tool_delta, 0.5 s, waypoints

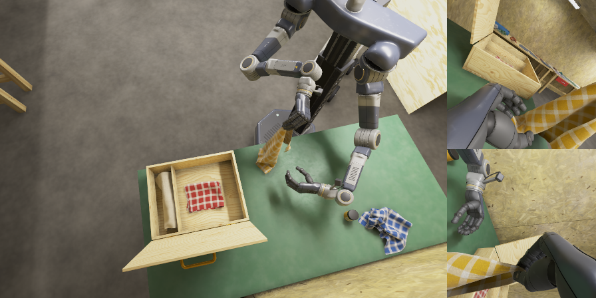R 264 881 467, -61 68 -40, 31 -26 -92, 0, tips 13 38 125, 17 49 125, 3 49 126, -13 47 122, -27 49 110. L 324 1078 340, -42 28 87, 90 0 43, 36, tips 15 -21 124, 21 -72 126, 4 -72 125, -13 -73 122, -28 -74 109. Base. Camera 2060, 0 92 39, 100 0 0

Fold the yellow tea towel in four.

R500500501500500500500t505525490i502487495m501492496r500500500 L500500500500500500499t500500500i500500500m500500500r500500500l500500500 B500500500
